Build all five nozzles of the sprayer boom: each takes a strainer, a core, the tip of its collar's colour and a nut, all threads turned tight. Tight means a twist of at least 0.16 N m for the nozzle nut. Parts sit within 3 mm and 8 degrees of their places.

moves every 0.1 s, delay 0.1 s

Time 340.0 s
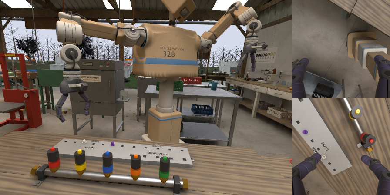C512 R430550389500600500440500420079t500452646i500548646e410457433 L648500478500600500411500455126t500575646i500426647e646406530

hold
hold
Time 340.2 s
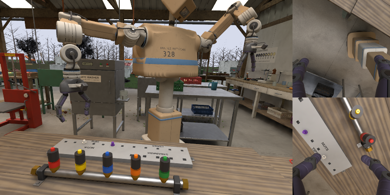C512 R430550389500600500440500420079t500452646i500548646e410457433 L648500478500600500411500455126t500575646i500426647e646406530

done
